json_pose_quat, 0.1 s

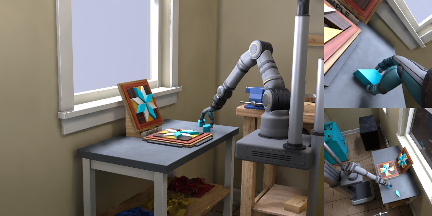R 486 -228 35, 0 0 -100, 94 -34 0, 48, tips 12 9 105, 18 70 106, 4 70 105. Base. Camera -437 1891 527, 49 -86 -17, -87 -49 1
{"arm": {"position": [0.486, -0.228, 0.035], "rotation": [0.000, -0.819, -0.574, 0.001], "gripper": 0.048, "thumb": [0.012, 0.009, 0.105], "index": [0.018, 0.070, 0.106], "middle": [0.004, 0.070, 0.105]}, "base": [0.000, 0.000, 0.000]}

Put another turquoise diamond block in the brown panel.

{"arm": {"position": [0.486, -0.229, 0.034], "gripper": 0.045, "thumb": [0.012, 0.011, 0.105], "index": [0.018, 0.068, 0.106], "middle": [0.004, 0.067, 0.105]}}
